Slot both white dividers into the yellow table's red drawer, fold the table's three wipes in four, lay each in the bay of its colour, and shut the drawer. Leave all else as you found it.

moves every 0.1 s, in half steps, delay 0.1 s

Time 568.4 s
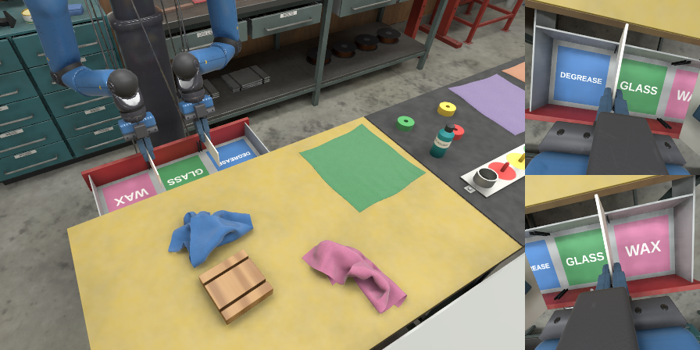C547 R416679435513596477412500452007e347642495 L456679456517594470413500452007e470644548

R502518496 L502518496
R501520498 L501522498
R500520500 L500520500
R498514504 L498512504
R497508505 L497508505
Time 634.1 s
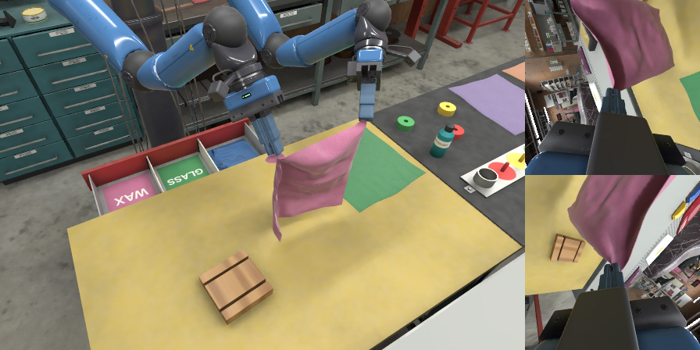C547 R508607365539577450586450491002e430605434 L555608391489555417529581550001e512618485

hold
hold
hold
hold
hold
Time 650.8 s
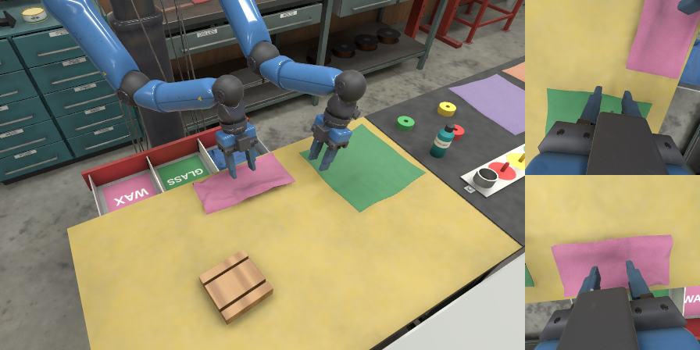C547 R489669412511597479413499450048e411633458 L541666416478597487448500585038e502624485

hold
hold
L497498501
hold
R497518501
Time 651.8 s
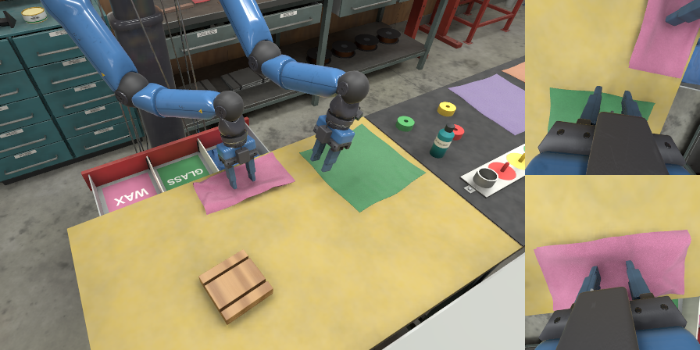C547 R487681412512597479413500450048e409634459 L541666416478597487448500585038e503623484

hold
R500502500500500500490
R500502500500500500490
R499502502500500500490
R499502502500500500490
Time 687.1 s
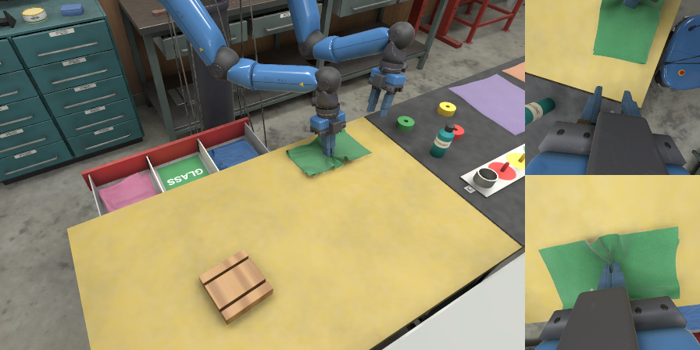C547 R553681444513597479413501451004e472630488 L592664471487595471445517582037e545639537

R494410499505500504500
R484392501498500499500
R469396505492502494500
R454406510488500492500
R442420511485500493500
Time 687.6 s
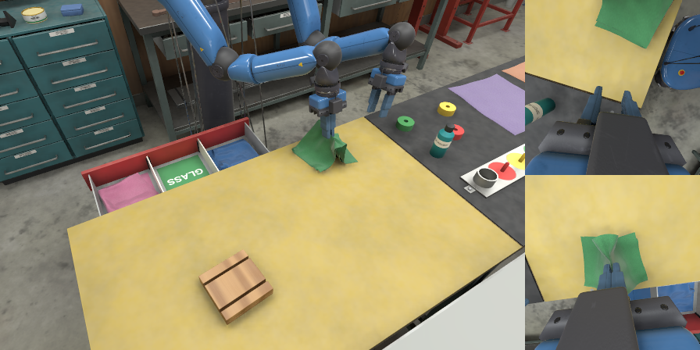C547 R549661444513597478413501451004e472630487 L592664471487595471445517582037e545639537

R426442512487500494500
R415466513491500496500
R403490515490502493500
R396504516489502491500
R390510518492500494500
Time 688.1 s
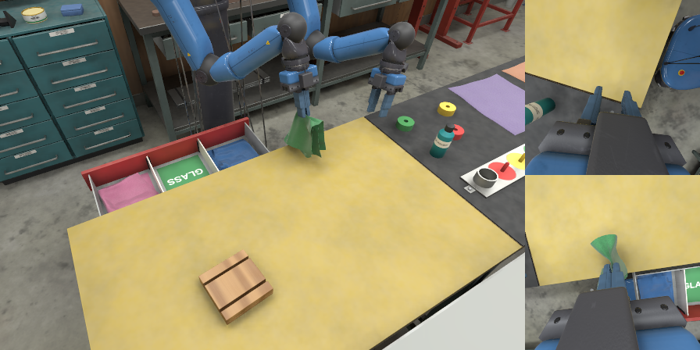C547 R528648448520592467413501451004e456639494 L592664471487595471445517582037e545639537

R390512518495500497500
R393516517
R393518517501500503500
R392522519506500507500
R392524519510500511500
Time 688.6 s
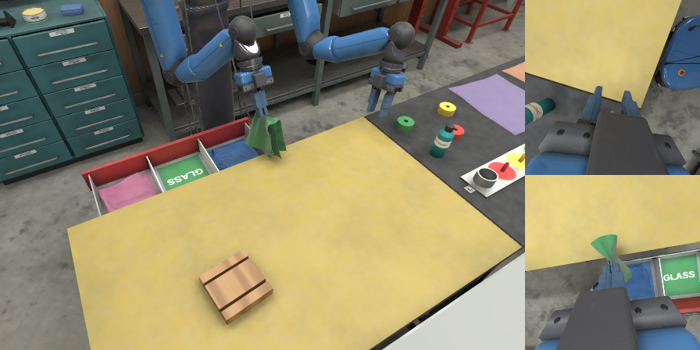C547 R499652452523590464413502451004e429646505 L592664471487595471445517582037e545639537

R393528517511502509500
R396534516510502507500
R405550516517500510500
R421562514524500515500
R453542507517500510500
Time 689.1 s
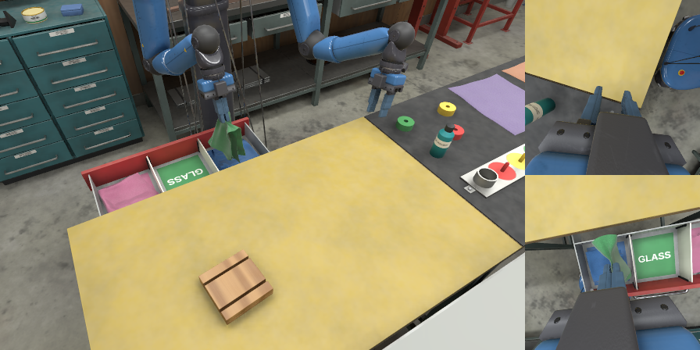C547 R470661457515596475413501451004e412644521 L592664471487595471445517582037e545639537

R486514502
hold
R500498500499500502500
R500498500
hold
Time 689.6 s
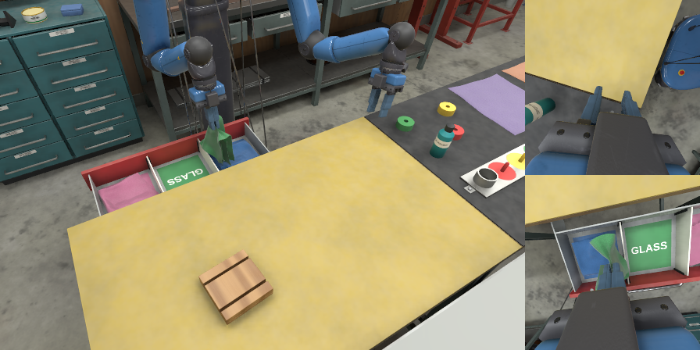C547 R464667458511598482413500451004e412644524 L592664471487595471445517582037e545639537

hold
hold
hold
hold
hold
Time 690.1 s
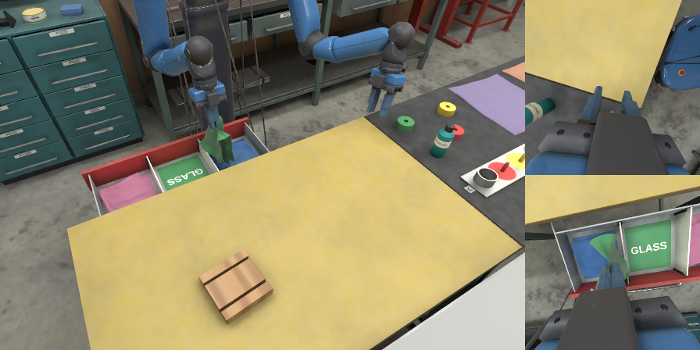C547 R464667458510598482413500451004e412644523 L592664471487595471445517582037e545639537

hold
hold
hold
hold
hold
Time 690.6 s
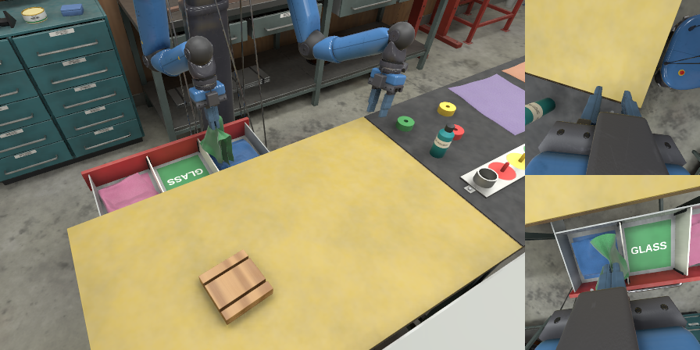C547 R464667458510598482413500451004e412644523 L592664471487595471445517582037e545639537

hold
hold
hold
hold
hold
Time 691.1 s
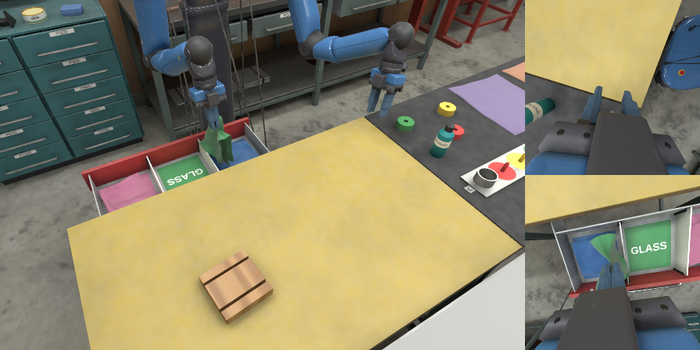C547 R464667458510598482413500451004e412644523 L592664471487595471445517582037e545639537

hold
hold
hold
hold
hold
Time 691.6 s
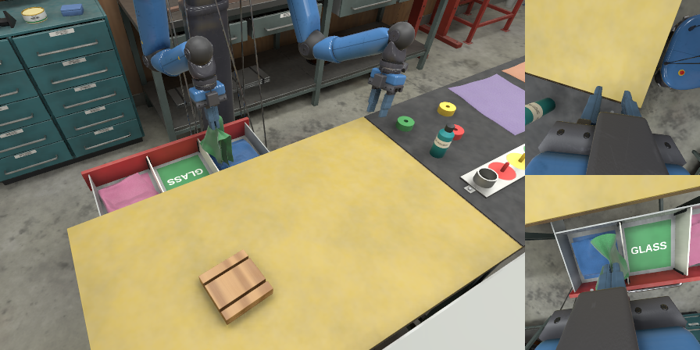C547 R464667458510598482413500451004e412644523 L592664471487595471445517582037e545639537

hold
R477512483502500501500
R454526466504500502500
R445532461504500502500
R447532462503500503500
R448536465
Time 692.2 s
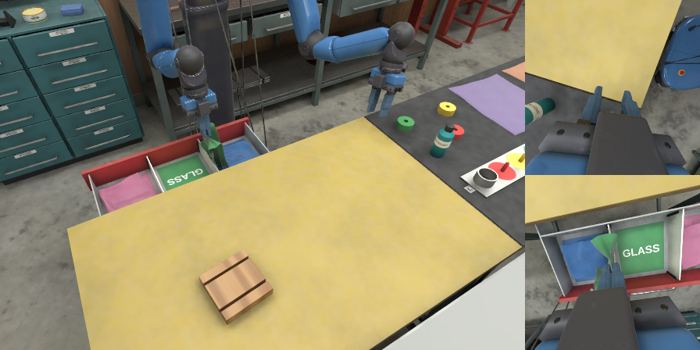C547 R456671452510598484413501451004e415644526 L592664471487595471445517582037e545639537

R448540469
R449542472
R449544472
R451544473
R453544474
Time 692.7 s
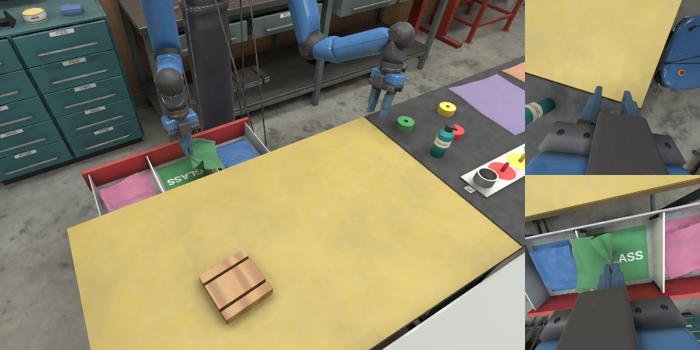C547 R442683443509598485413500451004e420644528 L592664471487595471445517582037e545639537

R455544477
R459542479
R463542481
R468544483
R475546486
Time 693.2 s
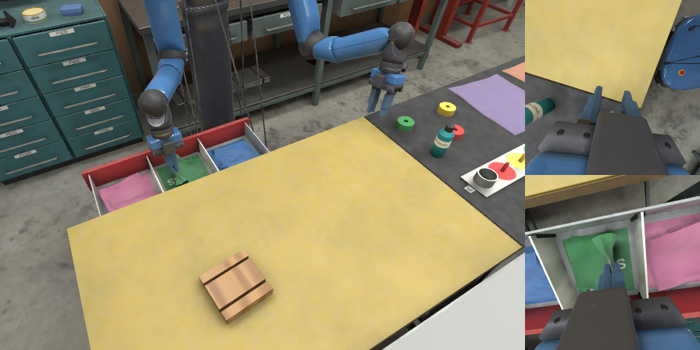C547 R431695437509598485413500451004e424644525 L592664471487595471445517582037e545639537

R483542490
R491526496500500500500
hold
hold
hold
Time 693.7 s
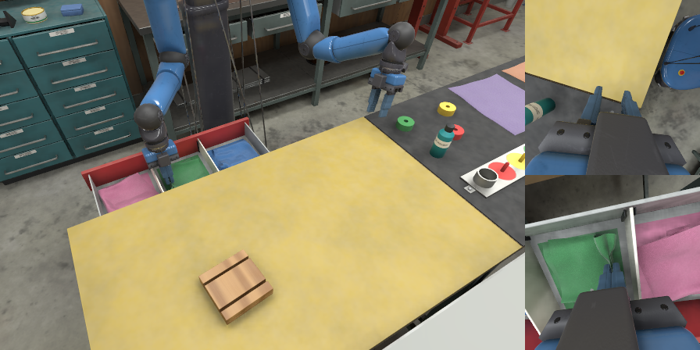C547 R427704434509598485413500451004e425645523 L592664471487595471445517582037e545639537

R500500500500500500524
hold
hold
hold
hold
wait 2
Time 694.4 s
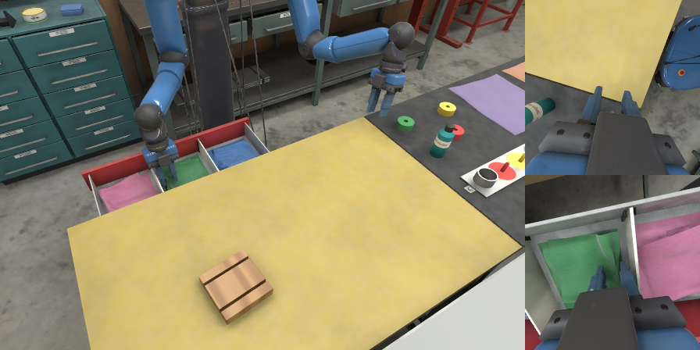C547 R427704434509598485413500451028e425645523 L592664471487595471445517582037e545639537

hold
R500464500
R500428500
R498416504
R495418511504500502500
R489422524509500504500
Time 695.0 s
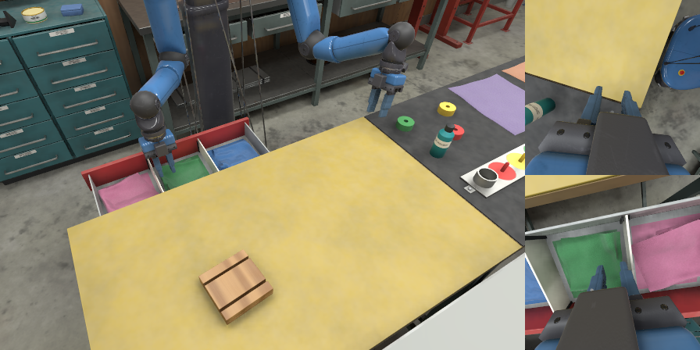C547 R427691435509598485413500451028e425645523 L592664471487595471445517582037e545639537

R486432531511500505500
R489460524509500504500
hold
hold
R500500500
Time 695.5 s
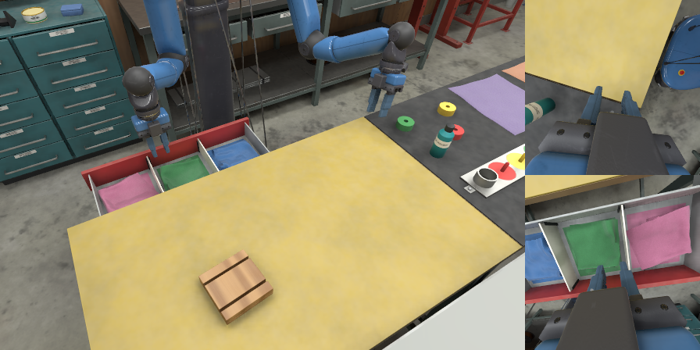C547 R424677440505599491413500451028e425645521 L592664471487595471445517582037e545639537

R502500505502500501472
R516504541507500503500
R534508579514500504500
R542510596515500505500
R543510597513500506500
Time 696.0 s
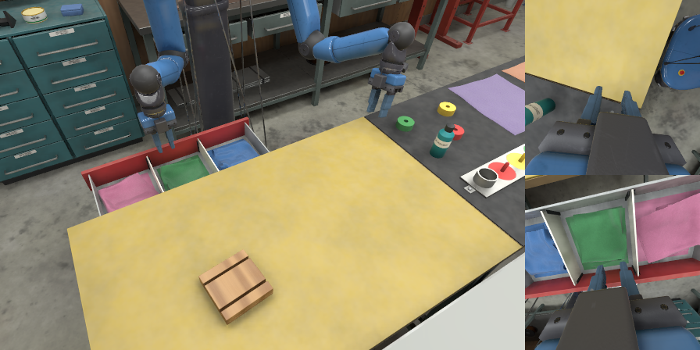C547 R428678449503600496413501451021e424644527 L592664471487595471445517582037e545639537

R543512597503500503500
R542512594492500498500
R539510593495500497500
R537512587501500498500
R530528569504500500500
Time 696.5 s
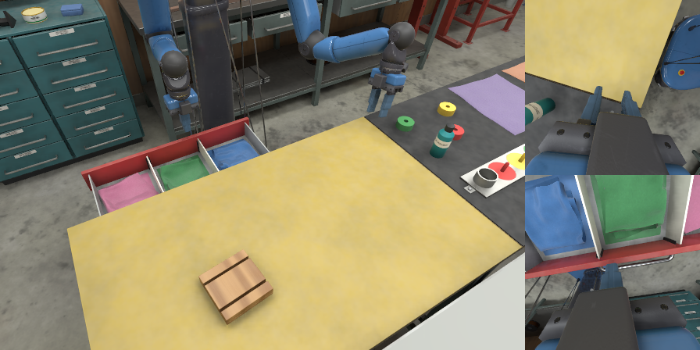C547 R439681475500600498413499451000e407635548 L592664471487595471445517582037e545639537

R521546545
R516556518
R512556497499500497500
R517538477495500496500
R524514458492500494500
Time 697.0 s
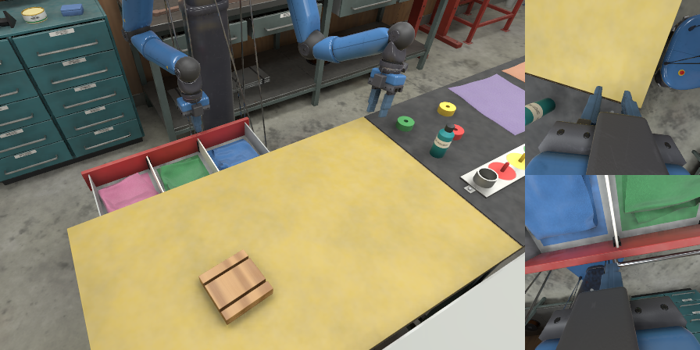C547 R445693485500600499413500451000e392631545 L592664471487595471445517582037e545639537

R531502442488500492500
R541502424483500490500
R546500415481500489500
R546500415481500489500
R546500415480500491500
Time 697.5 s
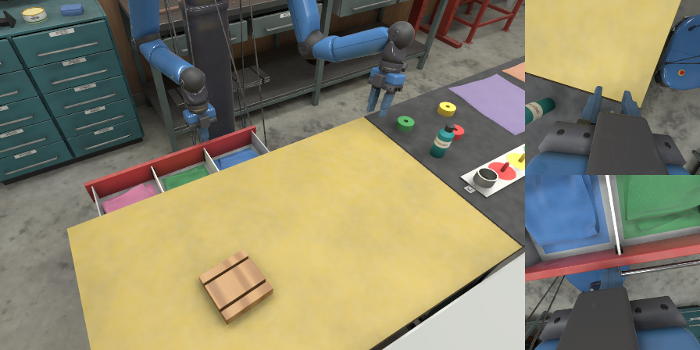C547 R454696469507599488413500451000e401637539 L592664471487595471445517582037e545639537

R545498417480500491500
R547498418481500489500
R547498418481500489500
R543498421481500489500
R541498426483500490500
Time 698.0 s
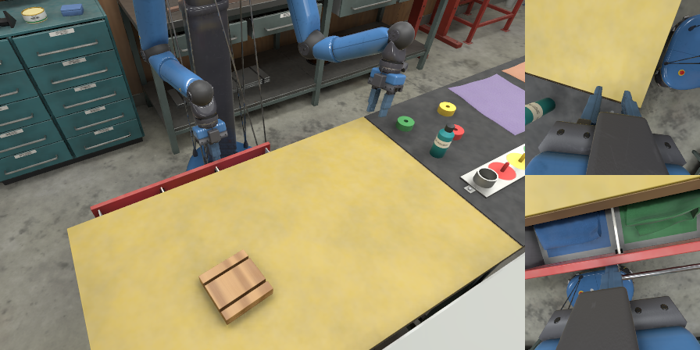C547 R466696447516594471413500451000e410642529 L592664471487595471445517582037e545639537

R530498444489500495500
R520496465495500497500
R513498477
R511498481
R508498488
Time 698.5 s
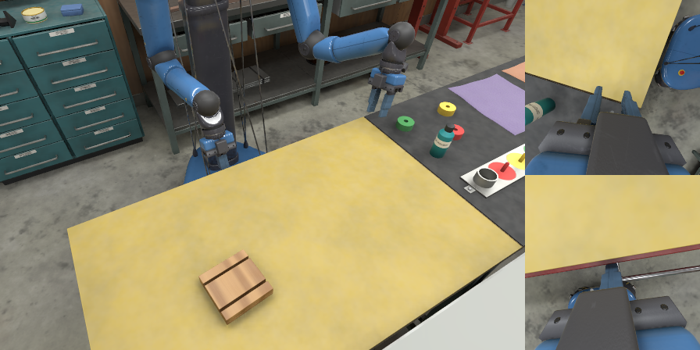C547 R473696433521591463413500451000e416645521 L592664471487595471445517582037e545639537

R502500496
hold
hold
R484486530
R469466558500500500540
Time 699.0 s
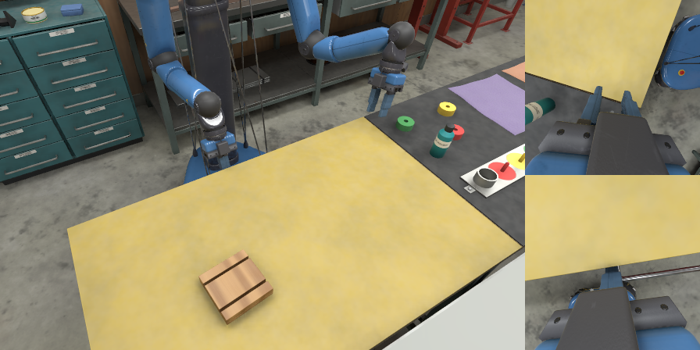C547 R474696432521591463413500451000e417645519 L592664471487595471445517582037e545639537

R466446559500500500540
R473430549500500500540
R477422540502500501540
R481426531502500501540
R490454517502500501540
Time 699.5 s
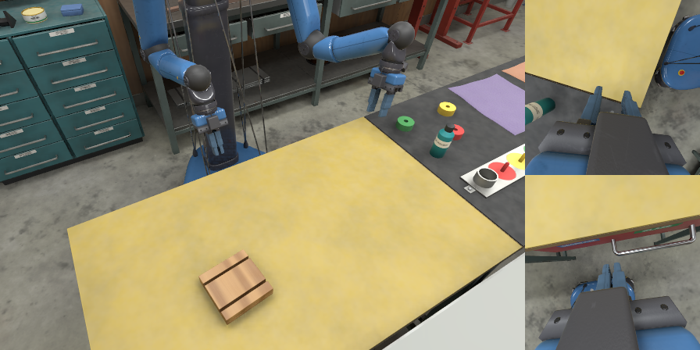C547 R467680445521590463413500451014e408642530 L592664471487595471445517582037e545639537

R497486507502500501528
hold
hold
hold
hold
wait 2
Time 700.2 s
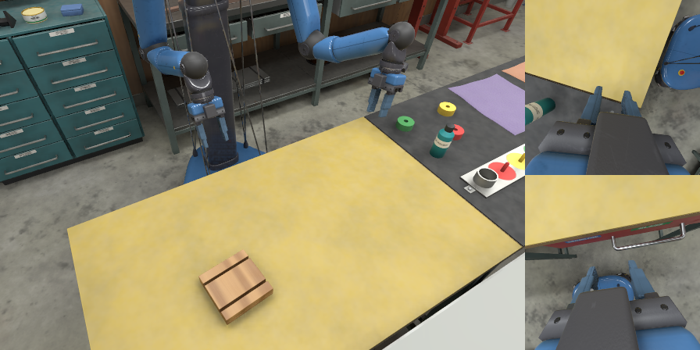C547 R465674448521591464413500451057e408641531 L592664471487595471445517582037e545639537

R500498500
hold
hold
hold
hold
hold
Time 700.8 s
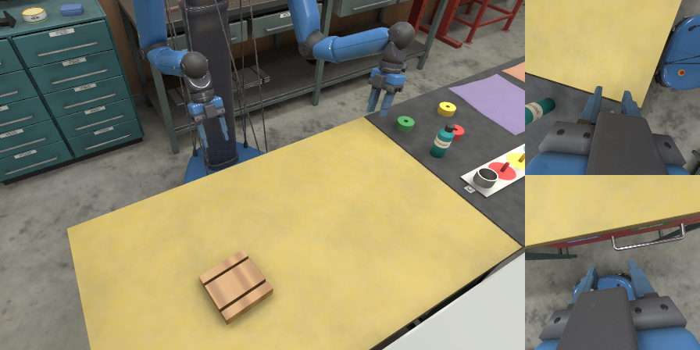C547 R466674448521591464413500451057e408641531 L592664471487595471445517582037e545639537

hold
hold
hold
hold
hold
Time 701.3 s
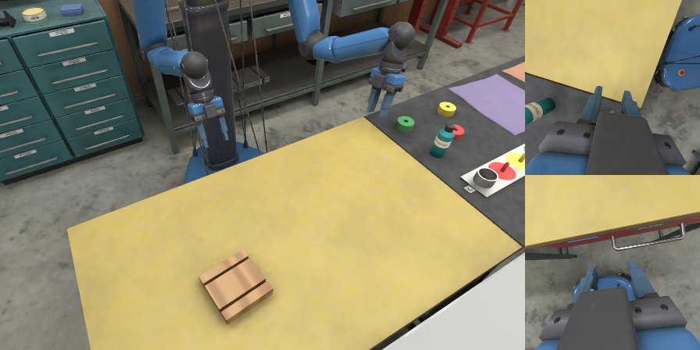C547 R466674448521591464413500451057e408641531 L592664471487595471445517582037e545639537

done
